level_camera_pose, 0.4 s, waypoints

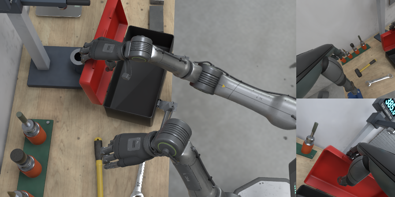R -210 1501 741, -28 96 8, -92 -29 26, 73, tips 18 12 148, 25 103 149, 5 103 149, -15 104 145, -33 107 129. L -62 1253 333, 0 100 0, 100 0 -5, 114, tips 18 13 147, 25 -124 148, 5 -124 149, -15 -125 145, -33 -123 122. Camera 2706, -1 93 37, 100 1 0
R447875435472596508408471526073t500500500i500500500m500500500r500500500l500500500 L485813333500600500600500495114t500500500i500500500m500500500r500500500l500500500

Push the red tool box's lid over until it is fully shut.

R468876436467594509410466525051t501519498i500490500m500494500r500499500l500500501
